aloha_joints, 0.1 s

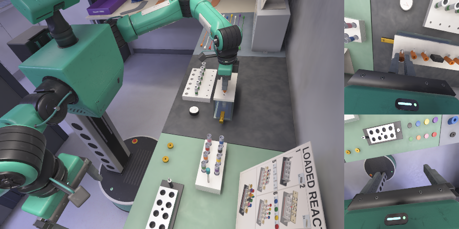R joints 11 95 18 119 -71 112 -147, 381 -480 321, 0 0 -100, 0 -100 0, 110. L joints 101 27 -96 88 -80 89 60, 633 100 197, 0 0 -100, 1 100 0, 14. Torso joints 630. Base. Camera 680 -546 748, -30 61 -74, 95 28 -15
[1.764, 0.469, -1.678, 1.533, -1.401, 1.558, 1.049, 0.12, 0.185, 1.665, 0.313, 2.072, -1.231, 1.952, -2.568, 1.00, 0.630, 0.000, 0.000, 0.000]

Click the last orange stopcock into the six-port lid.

[1.753, 0.474, -1.679, 1.537, -1.405, 1.547, 1.048, 0.00, 0.185, 1.665, 0.313, 2.072, -1.230, 1.951, -2.568, 1.00, 0.630, 0.000, 0.000, 0.000]
